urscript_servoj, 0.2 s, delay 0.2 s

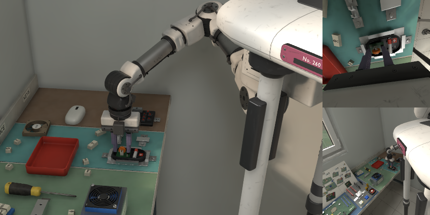R joints 25 104 -105 122 -85 70 -43, 582 221 38, -1 0 -100, -68 -73 0, 31. Torso joints 626. Base. Camera -424 853 901, 67 -53 -52, -61 -79 1
servoj([0.4392, 1.8231, -1.8386, 2.1305, -1.4846, 1.2140, -0.7522])
rq_move(184)
set_torso([0.626])
set_base([0.000, 0.000, 0.0000])

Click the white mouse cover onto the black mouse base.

servoj([0.4500, 1.8404, -1.7985, 2.0758, -1.4296, 1.2465, -0.8221])
rq_move(161)
